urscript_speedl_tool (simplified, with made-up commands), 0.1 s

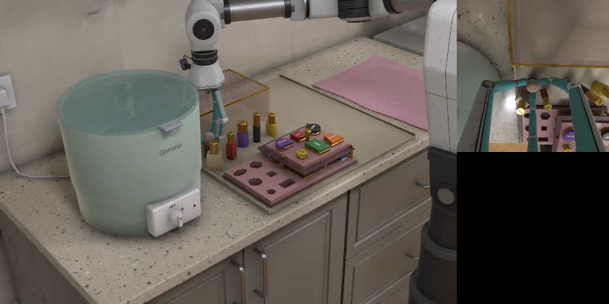R -75 820 1440, 0 100 0, 98 0 18, 21, tips 0 -18 198, 14 9 198, -14 8 198. Base. Camera 879, -2 51 86, 100 4 0

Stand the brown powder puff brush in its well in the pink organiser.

speedl(in_tool([-0.009, 0.004, -0.125, 0.00, 0.00, 0.00]), a=5)
rq_move(246)
set_thumb([0.000, 0.000, 0.000])
set_index([0.000, 0.000, 0.000])
set_middle([0.000, 0.000, 0.000])
set_base([0.000, 0.000, 0.00])
